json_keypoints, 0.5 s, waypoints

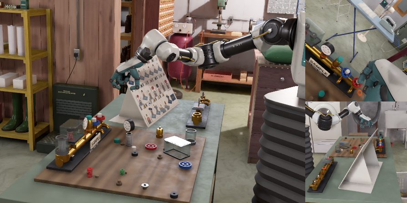R 438 -552 1096, 0 0 -100, 68 -73 0, 21, tips 17 22 107, 17 73 108, 6 44 74, -10 40 66, -22 39 59. Base. Camera 1334 600 1482, -64 -71 -28, -75 66 4
{"arm": {"points": [438.2, -552.3, 1216.0, 424.2, -537.0, 1096.0, 452.5, -567.4, 1096.0], "thumb": [16.6, 21.7, 106.6], "index": [16.5, 72.6, 107.7], "middle": [6.0, 43.8, 74.2], "ring": [-10.3, 40.1, 66.0], "little": [-21.6, 39.2, 59.3]}, "base": [0.0, 0.0, 0.000]}

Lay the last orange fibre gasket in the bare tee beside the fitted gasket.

{"arm": {"points": [430.9, -719.0, 1217.5, 418.0, -702.4, 1097.5, 443.1, -736.2, 1097.5], "thumb": [16.5, 21.6, 106.6], "index": [16.6, 72.8, 107.7], "middle": [6.1, 43.8, 73.8], "ring": [-10.4, 40.3, 65.5], "little": [-21.5, 39.5, 58.9]}, "base": [0.1, 0.0, 0.000]}
